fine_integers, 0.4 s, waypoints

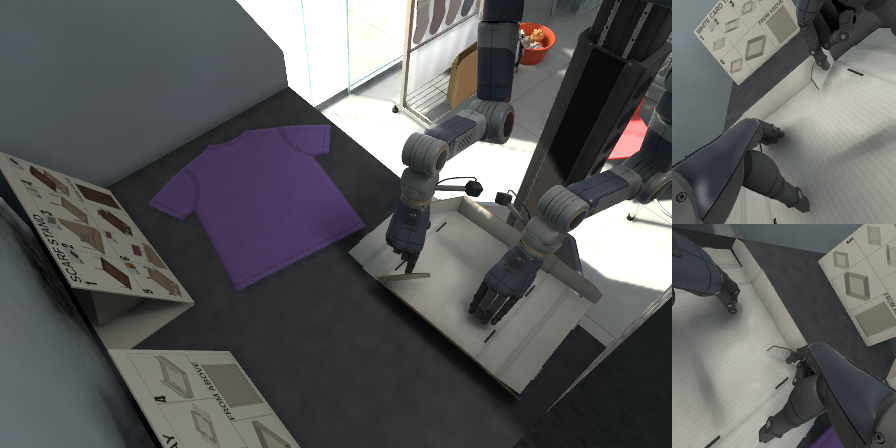R 497 -9 819, -22 -13 -97, 83 49 -25, 70, tips 15 -12 123, 15 101 125, 6 44 75, -10 40 66, -21 39 59. L 435 162 775, 2 0 -100, -100 -5 -2, 94, tips 18 7 125, 21 -103 125, 3 -101 125, -13 -105 121, -28 -104 103. Base. Camera 970 356 1738, -34 -47 -82, -77 64 -4
49744,-856,81894,-14832,-26061,3345,7005,1513,-1238,12296,1529,10133,12476,576,4399,7469,-1006,4008,6574,-2142,3890,5949,43511,16201,77538,-22617,21618,-308,9425,1769,710,12471,2133,-10332,12503,283,-10099,12451,-1276,-10523,12136,-2813,-10370,10263,0,0,0

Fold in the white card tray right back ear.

49818,-824,81826,-14819,-26049,3361,7225,1517,-1238,12300,1530,10591,12338,578,4401,7479,-1009,4009,6571,-2149,3920,5939,43071,16181,76093,-22633,21869,-29,9600,1472,918,12374,2125,-10336,12537,410,-10413,12553,-1287,-10616,12095,-2826,-10414,10226,2,0,0
